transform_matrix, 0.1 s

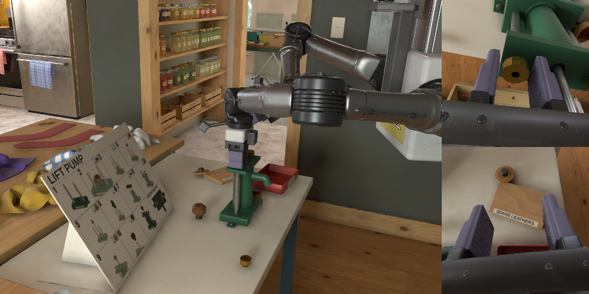R 494 -213 212, 75 -25 -62, -32 -95 0, 57. L 533 109 180, 0 0 -100, -27 -96 0, 35. Base. Camera 534 1226 617, 4 -94 -33, -100 -5 3
right matrix: 0.584 -0.320 0.746 0.494 -0.196 -0.947 -0.253 -0.213 0.788 0.002 -0.616 0.212; gripper: 0.057
left matrix: 0.963 -0.271 0.001 0.533 -0.271 -0.963 0.001 0.109 0.001 -0.001 -1.000 0.180; gripper: 0.035
base: 0.000 0.000 0.000

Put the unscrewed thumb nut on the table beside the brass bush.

left matrix: 0.807 -0.591 0.001 0.533 -0.591 -0.807 0.000 0.109 0.001 -0.001 -1.000 0.180; gripper: 0.000
